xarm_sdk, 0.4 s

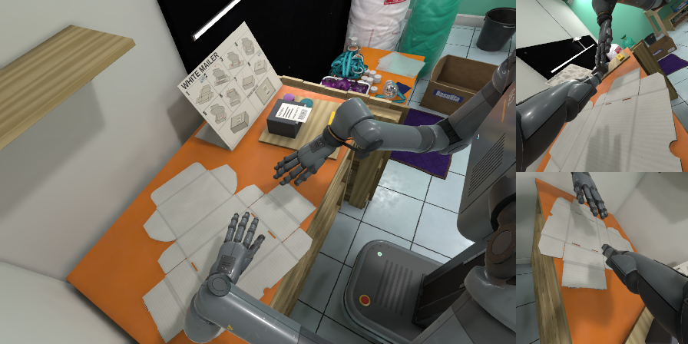R 457 24 956, 2 1 -100, 77 64 2, 27, tips 57 103 74, 33 140 100, 6 153 101, -22 144 97. L 523 321 936, 17 -32 -93, -23 91 -35, 29, tips 59 -103 74, 33 -143 97, 6 -152 101, -22 -144 97. Camera 290 452 1641, 38 -44 -81, -86 -48 -14
right.set_servo_cartesian([457.0, 23.6, 956.3, 178.9, 0.1, 129.9])
right.set_gripper_position(235)
right.move_thumb(57.4, 103.3, 73.6)
right.move_index(33.0, 140.1, 100.0)
right.move_middle(5.6, 152.5, 101.2)
right.move_ring(-21.9, 144.0, 96.9)
left.set_servo_cartesian([523.4, 321.1, 936.5, -159.2, 4.6, -164.3])
left.set_gripper_position(253)
left.move_thumb(59.2, -102.6, 74.4)
left.move_index(33.3, -143.0, 96.6)
left.move_middle(5.6, -152.4, 101.3)
left.move_ring(-21.9, -144.2, 97.5)

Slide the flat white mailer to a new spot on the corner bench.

right.set_servo_cartesian([459.1, 21.6, 900.1, 178.9, 0.1, 129.4])
right.set_gripper_position(239)
right.move_index(33.6, 142.1, 96.2)
right.move_middle(5.6, 152.6, 101.1)
right.move_ring(-21.4, 144.1, 96.7)
left.set_servo_cartesian([523.6, 317.9, 871.6, -159.1, 4.6, -164.8])
left.set_gripper_position(252)
left.move_thumb(58.0, -103.1, 74.4)
left.move_index(32.9, -143.2, 96.8)
left.move_middle(5.6, -152.6, 101.1)
left.move_ring(-21.9, -144.4, 96.3)
